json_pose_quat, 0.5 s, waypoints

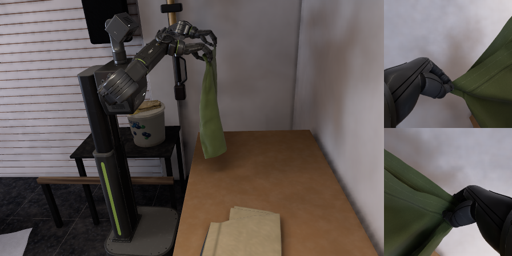R 500 -145 597, 56 12 -82, 80 17 57, 0, tips 15 42 100, 18 53 105, 3 48 104, -10 46 102, -23 48 92. L 499 190 596, 56 -12 -82, -80 17 -57, 0, tips 14 -41 102, 14 -47 106, 4 -41 103, -10 -39 102, -23 -41 92. Base. Camera 637 -1392 888, -16 89 -43, 99 14 -8
{"right": {"position": [0.500, -0.145, 0.597], "rotation": [0.190, 0.599, 0.742, 0.233], "gripper": 0.000, "thumb": [0.015, 0.042, 0.100], "index": [0.018, 0.053, 0.105], "middle": [0.003, 0.048, 0.104], "ring": [-0.010, 0.046, 0.102], "little": [-0.023, 0.048, 0.092]}, "left": {"position": [0.499, 0.190, 0.596], "rotation": [0.189, -0.601, 0.741, -0.233], "gripper": 0.000, "thumb": [0.014, -0.041, 0.102], "index": [0.014, -0.047, 0.106], "middle": [0.004, -0.041, 0.103], "ring": [-0.010, -0.039, 0.102], "little": [-0.023, -0.041, 0.092]}, "base": [0.000, 0.000, 0.000]}

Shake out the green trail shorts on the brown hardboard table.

{"right": {"position": [0.506, -0.146, 0.614], "rotation": [0.191, 0.599, 0.742, 0.234], "thumb": [0.015, 0.054, 0.094], "index": [0.017, 0.039, 0.100], "middle": [0.004, 0.045, 0.102], "ring": [-0.010, 0.047, 0.102], "little": [-0.023, 0.049, 0.092]}, "left": {"position": [0.505, 0.189, 0.613], "rotation": [0.190, -0.600, 0.741, -0.235], "thumb": [0.016, -0.057, 0.093], "index": [0.017, -0.031, 0.099], "middle": [0.004, -0.038, 0.102]}}
